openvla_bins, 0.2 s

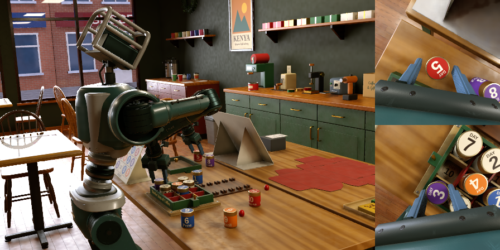R -118 235 1803, 14 88 46, 95 2 -31, 45. L 55 148 2360, 36 82 44, 67 11 -74, 66. Base. Camera 621, -4 -98 -18

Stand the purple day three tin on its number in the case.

128 135 130 128 128 128 97 128 128 128 128 128 128 152 128 128 128
